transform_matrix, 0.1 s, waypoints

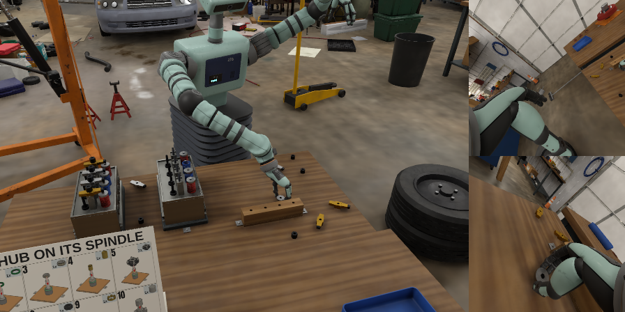R 675 -129 14, 0 0 -100, 99 17 0, 23, tips 13 21 104, 18 56 105, 4 56 105. L 458 318 536, 0 0 -100, -100 0 0, 81, tips 13 10 103, 18 -89 104, 3 -90 105. Base. Camera 1416 -851 834, -69 48 -53, 57 82 -1
right matrix: -0.170 0.985 0.003 0.675 0.985 0.170 0.000 -0.129 0.000 0.002 -1.000 0.014; gripper: 0.023; thumb: 0.013 0.021 0.104; index: 0.018 0.056 0.105; middle: 0.004 0.056 0.105
left matrix: -0.001 -1.000 0.002 0.458 -1.000 0.001 0.001 0.318 -0.001 -0.002 -1.000 0.536; gripper: 0.081; thumb: 0.013 0.010 0.103; index: 0.018 -0.089 0.104; middle: 0.003 -0.090 0.105
base: 0.000 0.000 0.000

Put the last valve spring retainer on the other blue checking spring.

right matrix: -0.170 0.985 0.005 0.675 0.985 0.170 0.000 -0.129 0.000 0.005 -1.000 0.015; gripper: 0.008; thumb: 0.013 0.029 0.103; index: 0.018 0.050 0.104; middle: 0.003 0.055 0.105
left matrix: 0.000 -1.000 0.001 0.459 -1.000 0.000 0.002 0.317 -0.002 -0.001 -1.000 0.536
base: 0.000 0.000 -0.001
